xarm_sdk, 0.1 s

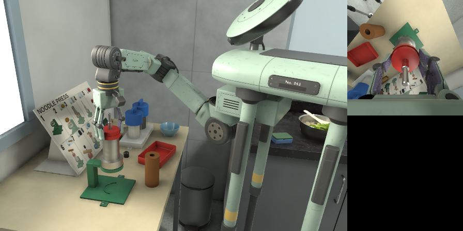R 492 323 240, 0 0 -100, 26 96 0, 64. Base. Camera -143 907 644, 51 -77 -37, -82 -56 4
arm.set_servo_cartesian([492.5, 323.3, 239.6, 180.0, -0.1, 164.7])
arm.set_gripper_position(453)
base.move(0.0, 0.0, 0.0)

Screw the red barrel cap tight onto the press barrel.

arm.set_servo_cartesian([492.7, 323.4, 239.9, 180.0, -0.1, 133.2])
arm.set_gripper_position(392)
